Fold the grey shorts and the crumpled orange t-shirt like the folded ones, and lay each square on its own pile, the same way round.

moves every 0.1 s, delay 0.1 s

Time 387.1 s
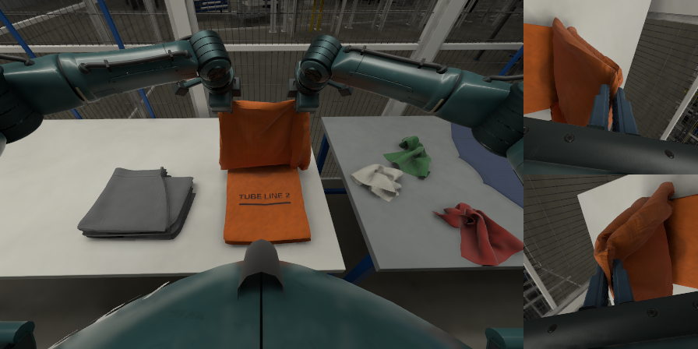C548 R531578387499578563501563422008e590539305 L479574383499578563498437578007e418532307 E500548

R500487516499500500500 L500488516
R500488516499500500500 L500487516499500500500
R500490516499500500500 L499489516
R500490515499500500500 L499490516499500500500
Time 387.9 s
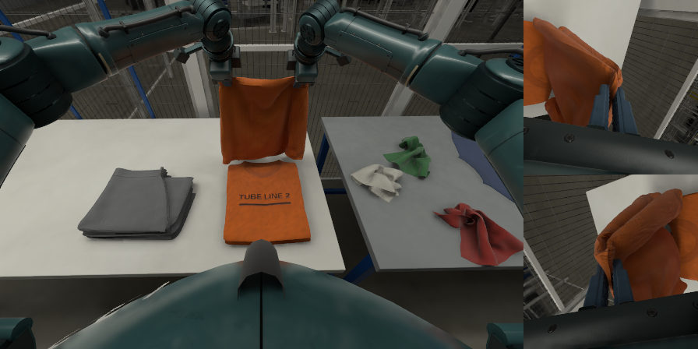C548 R530569401499580559501559420008e577534309 L479564398499580560498440580007e429529310 E500548

R500493513499500500500 L500493514499500500500
R500496508 L500496508
L500498502
hold
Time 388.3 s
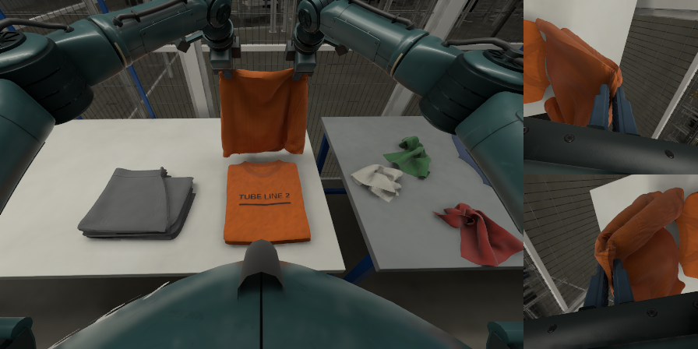C548 R530566406499581558501558419008e570533310 L479562403499581558498442581007e435528311 E500548

hold
hold
hold
hold
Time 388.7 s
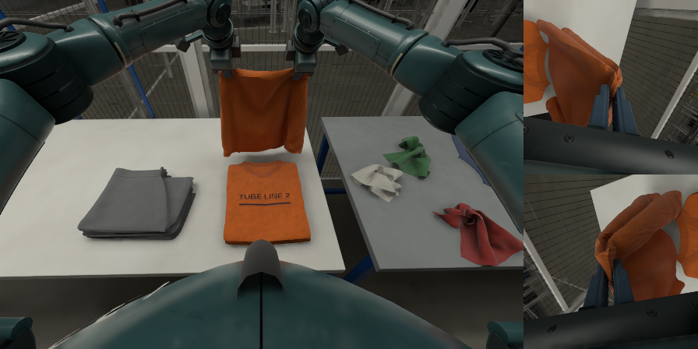C548 R530566406499581559501559419008e570533311 L479562403499581559498441581007e435528311 E500548

hold
hold
hold
hold
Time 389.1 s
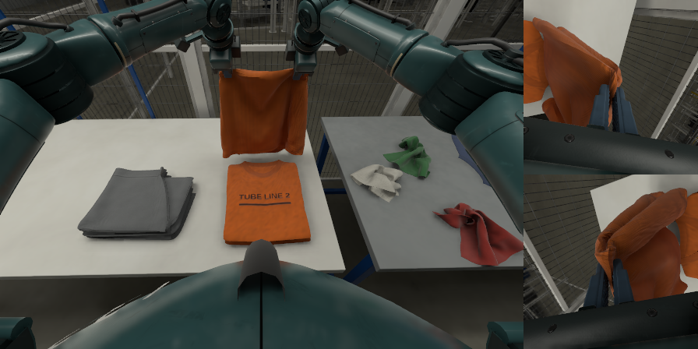C548 R530566406499581559501559419008e570533311 L479562403499581559498441581007e435528311 E500548

hold
hold
hold
hold
